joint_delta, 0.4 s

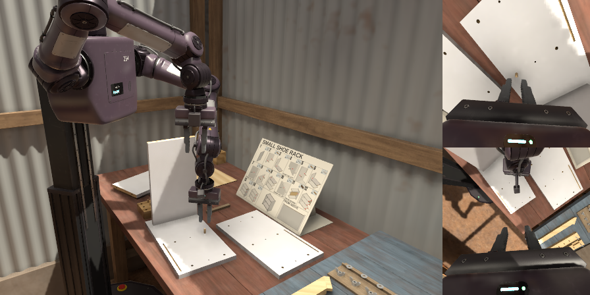R joints 128 31 -124 112 -66 26 62, 445 -134 411, -2 1 -100, 97 25 -2, 36. L joints 72 11 -120 79 -53 -11 -107, 414 40 76, 0 0 -100, -100 -8 0, 20. Torso joints 870. Base. Camera 754 -992 711, -25 92 -31, 97 26 1

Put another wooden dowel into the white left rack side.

L501620557585462461706500 B500500500
